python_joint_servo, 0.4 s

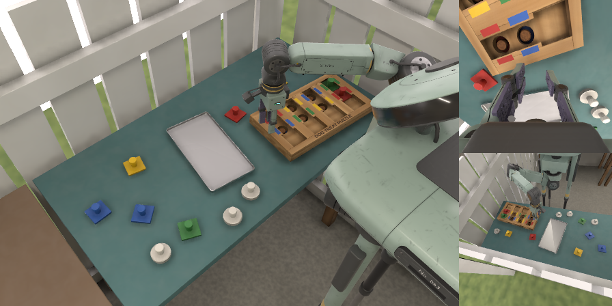R joints 75 111 -69 125 -61 94 -15, 578 -37 97, 0 -1 -100, -94 35 0, 36. Torso joints 568. Base. Camera -24 569 996, 50 -38 -78, -61 -80 0
arm.servo_j([1.303, 1.938, -1.211, 2.176, -1.071, 1.639, -0.257])
arm.gripper.move(0.036)
torso.move(0.568)
base.move(0.000, 0.000, 0.000)

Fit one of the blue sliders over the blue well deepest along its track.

arm.servo_j([0.990, 1.927, -1.232, 2.166, -1.095, 1.634, 0.134])
